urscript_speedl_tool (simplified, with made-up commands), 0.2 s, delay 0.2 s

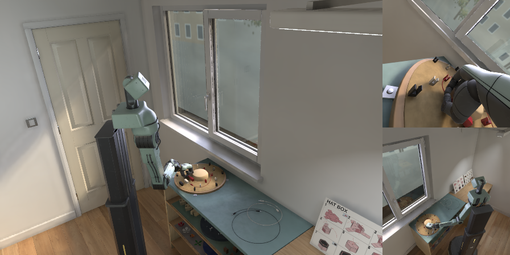R -113 1358 2054, 22 97 11, 63 -23 74, 0, tips 22 51 128, 26 63 129, 8 52 82, -13 49 73. Base. Camera 1381, -3 41 91, 100 6 0

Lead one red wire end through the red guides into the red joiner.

speedl(in_tool([-0.029, -0.010, -0.001, 0.00, 0.00, 0.00]), a=5)
rq_move(254)
set_thumb([0.000, 0.000, 0.000])
set_index([0.000, 0.000, 0.000])
set_middle([0.000, 0.006, -0.008])
set_ring([0.000, 0.004, -0.010])
set_base([0.000, 0.000, 0.00])
